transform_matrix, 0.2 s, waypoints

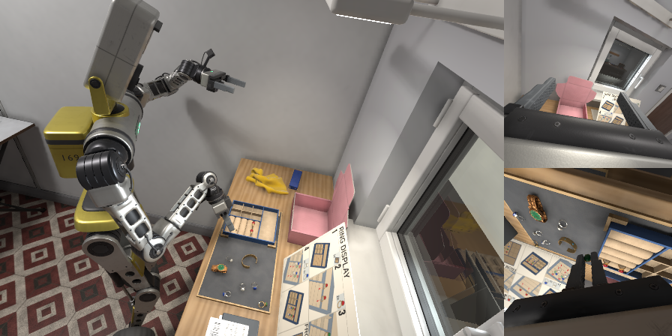R 417 -140 89, 43 -41 -80, 5 90 -43, 12. L 448 148 530, 85 -52 -7, -51 -85 14, 110. Base. Camera 253 -822 903, 24 77 -60, 97 -21 12
right matrix: -0.902 0.050 0.430 0.417 -0.146 0.899 -0.412 -0.140 -0.407 -0.434 -0.804 0.089; gripper: 0.012
left matrix: 0.130 -0.511 0.849 0.448 0.079 -0.849 -0.523 0.148 0.988 0.135 -0.070 0.530; gripper: 0.110
base: 0.000 0.000 0.000

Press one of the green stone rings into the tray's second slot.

right matrix: -0.854 -0.230 0.466 0.427 -0.443 0.791 -0.422 -0.132 -0.271 -0.567 -0.778 0.092; gripper: 0.000
left matrix: 0.130 -0.512 0.849 0.448 0.079 -0.849 -0.523 0.148 0.988 0.135 -0.070 0.530
